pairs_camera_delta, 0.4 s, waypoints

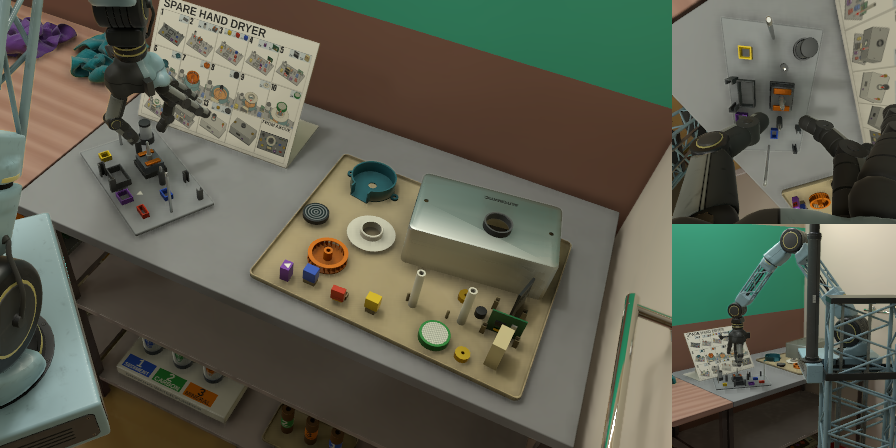R -387 -196 1326, -5 67 74, 79 -43 45, 40, tips 0 -33 176, 30 124 157, 0 31 178, -30 120 161. Base. Camera 1823, 9 -69 -72

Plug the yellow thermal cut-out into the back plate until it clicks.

position x=+69 y=+25 z=-23 rotation rx=+0.6 ry=-11.1 rz=-11.5 grip=-15 thumb thumb_x=+0 thumb_y=+4 thumb_z=+0 index index_x=+0 index_y=+0 index_z=+1 middle middle_x=+0 middle_y=-4 middle_z=+0 ring ring_x=+0 ring_y=+5 ring_z=-4 | base forward=+0 left=+0 turn_left=+0.0
